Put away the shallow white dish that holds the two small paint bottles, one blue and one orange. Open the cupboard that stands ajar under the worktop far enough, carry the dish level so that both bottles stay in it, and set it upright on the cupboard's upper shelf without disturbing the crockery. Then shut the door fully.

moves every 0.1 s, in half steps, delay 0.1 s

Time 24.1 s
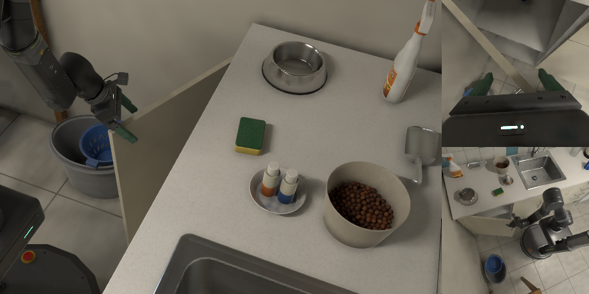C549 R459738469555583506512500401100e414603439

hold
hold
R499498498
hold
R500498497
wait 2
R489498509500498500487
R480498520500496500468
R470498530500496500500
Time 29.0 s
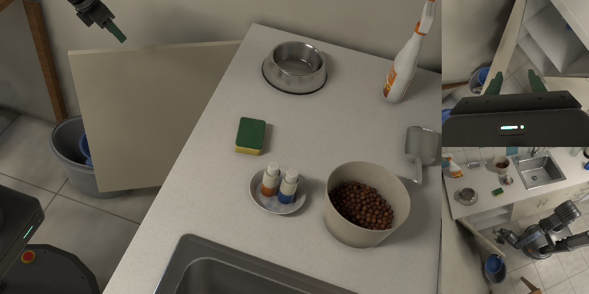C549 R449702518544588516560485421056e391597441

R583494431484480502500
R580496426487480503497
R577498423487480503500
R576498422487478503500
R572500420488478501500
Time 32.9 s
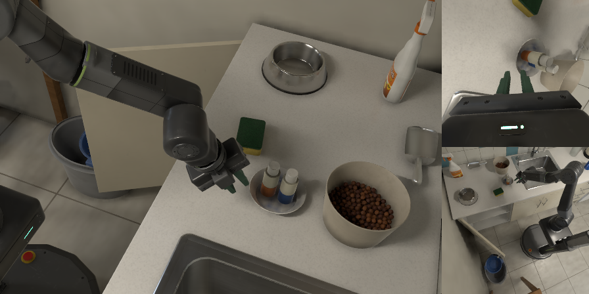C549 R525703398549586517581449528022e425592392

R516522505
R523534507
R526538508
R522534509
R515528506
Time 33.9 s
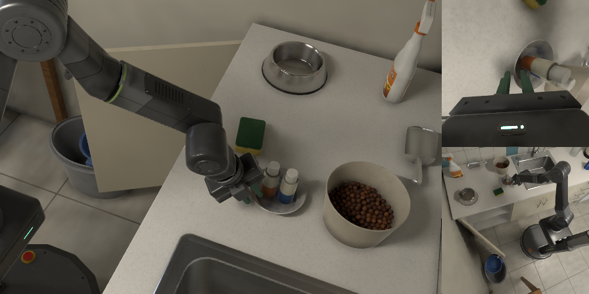C549 R535718401549586517581449528022e440602396

hold
hold
R499498498500500500478
hold
hold
hold
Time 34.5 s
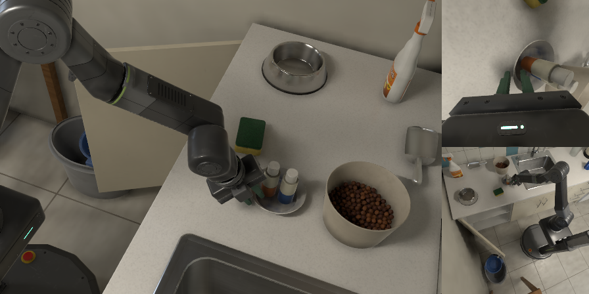C549 R535719401549586517581449528012e441603396

hold
hold
hold
hold
R493488500
R490476500
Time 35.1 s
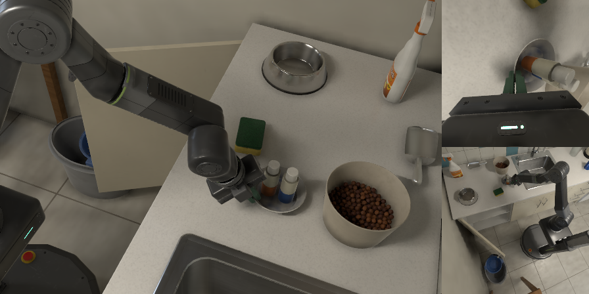C549 R535718401548586517582449528003e440602396

R486464501
R483458501
R476456501
R473458501
R476464501
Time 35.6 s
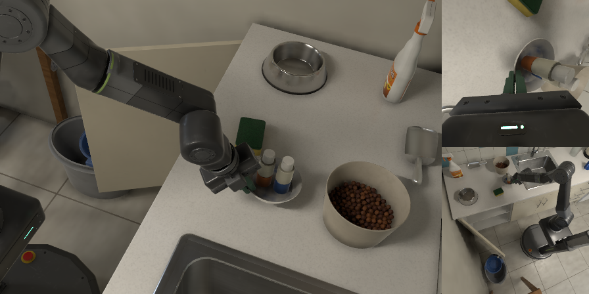C549 R530708401548586516581449528003e432596395

R481474502
R488486501
hold
R499496498
hold
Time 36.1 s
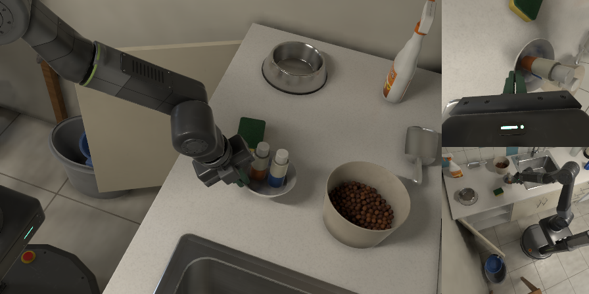C549 R528705402548586516581449528003e429594395

R497496500500500497500
R497496500
R494496505
R485496514
R473496528502502499500
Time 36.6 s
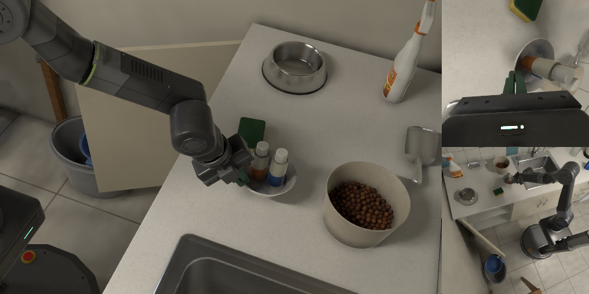C549 R527705403549586516581449528003e428594395

R463496541502504499500
R456496554500504500500
R447498563500504500500
R442498569502506499500
R441498571502506499500
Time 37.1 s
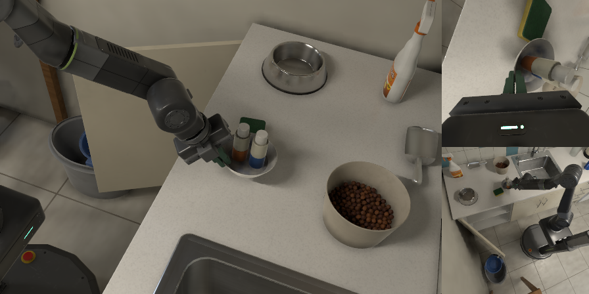C549 R515705419549586514583449524003e419591402

R441496571502504499500
R441496571502504499500
R441498571502506499500
R442498569502506499500
R442498569502506499500
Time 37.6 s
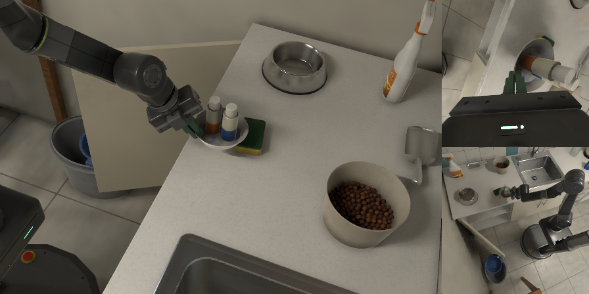C549 R499705439550586511583448520003e411589408

R442498569
R442498569500504500500
R442496569502506499500
R442498569502506499500
R442498569501506502500
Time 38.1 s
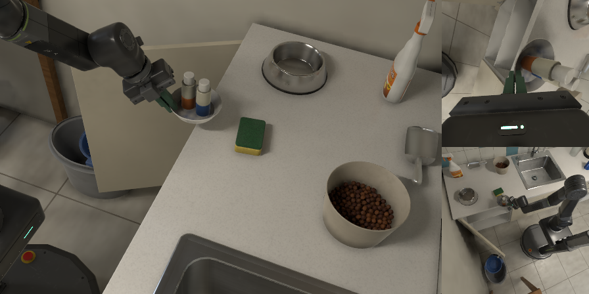C549 R483705458551585509584448515003e404588415

R445504570501506502500
R447512568502506499500
R453532564502510499500
R462552559500512500500
R476574548500514500500
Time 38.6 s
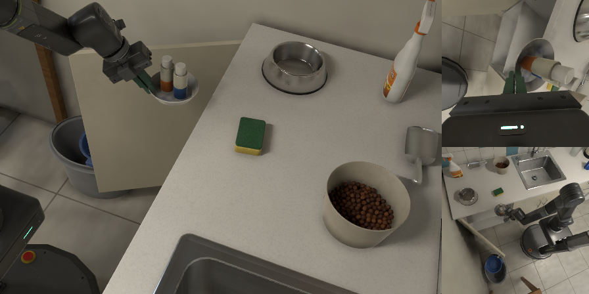C549 R470712477551586504585449508003e402593429

R490588533502516499500
R500598523502516499500
R505600516502516499500
R507600515502516499500
R505600514502516499500
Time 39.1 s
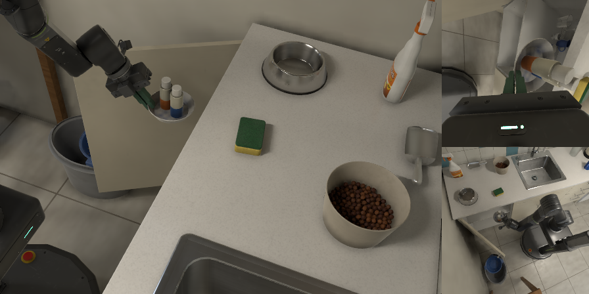C549 R470739484552586496585448494003e412610450

R505598516500516500500
R505598516500516500500
R505600514502516499500
R507600512502516499500
R513598513502514499500
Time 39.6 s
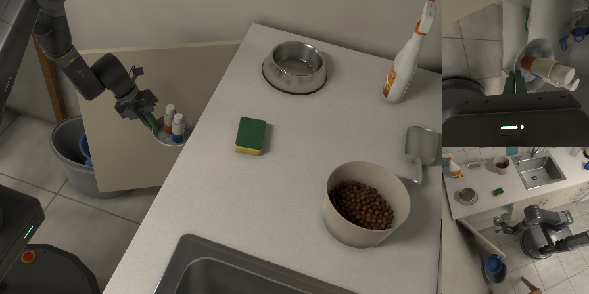C549 R471768489550586488584449481003e420634467

R522596509500514500500
R531590501500512500500
R539582495500510497500
R546572490500506497500
R552564486502504499500
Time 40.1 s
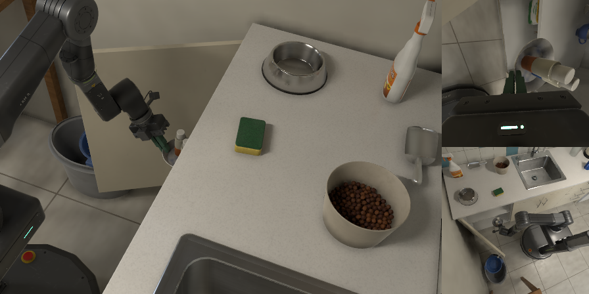C549 R481793489549586483581449472003e430658473

R555554483502504499500
R552544483
R543532484
R533520487
R521510491
